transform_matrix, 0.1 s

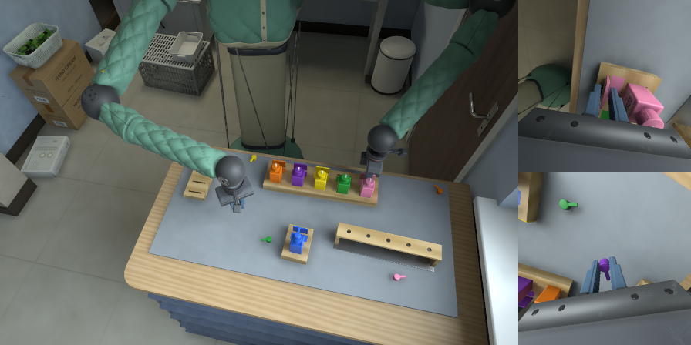R 769 -36 111, 1 0 -100, 42 -91 0, 18. L 615 426 63, 0 0 -100, 98 -19 0, 16. Base. Camera 1351 106 1159, -56 -6 -82, -3 100 -5
right matrix: 0.909 0.417 0.005 0.769 0.417 -0.909 0.002 -0.036 0.006 0.000 -1.000 0.111; gripper: 0.018
left matrix: 0.190 0.982 -0.003 0.615 0.982 -0.190 -0.004 0.426 -0.005 -0.002 -1.000 0.063; gripper: 0.016
base: 0.000 0.000 0.000

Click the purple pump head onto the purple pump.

right matrix: 0.963 0.271 -0.001 0.736 0.271 -0.963 -0.003 0.012 -0.001 0.003 -1.000 0.137; gripper: 0.009
left matrix: 0.190 0.982 -0.003 0.616 0.982 -0.190 -0.004 0.425 -0.004 -0.002 -1.000 0.077
